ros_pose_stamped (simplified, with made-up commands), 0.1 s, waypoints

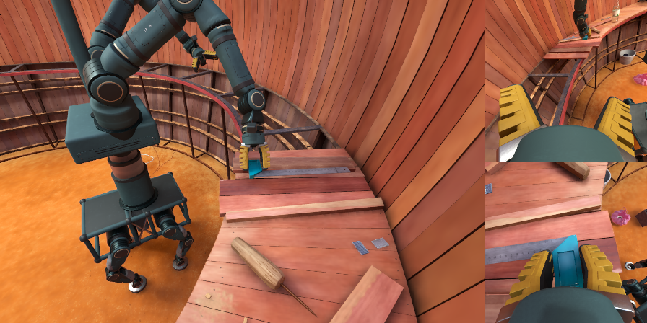R 373 -588 78, -26 -55 -80, -90 43 0, 38. L 528 101 238, 6 -94 -32, -91 9 -41, 87. Camera 58 -1041 479, 42 70 -57, 86 -51 0
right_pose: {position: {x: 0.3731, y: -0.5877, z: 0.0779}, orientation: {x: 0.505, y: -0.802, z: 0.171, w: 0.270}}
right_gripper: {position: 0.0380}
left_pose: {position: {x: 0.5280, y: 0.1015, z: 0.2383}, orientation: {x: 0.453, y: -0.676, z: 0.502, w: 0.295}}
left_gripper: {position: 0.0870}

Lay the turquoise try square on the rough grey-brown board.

right_pose: {position: {x: 0.3872, y: -0.5405, z: 0.0749}, orientation: {x: 0.519, y: -0.792, z: 0.179, w: 0.268}}
right_gripper: {position: 0.0288}
left_pose: {position: {x: 0.5279, y: 0.1017, z: 0.2383}, orientation: {x: 0.453, y: -0.676, z: 0.502, w: 0.295}}
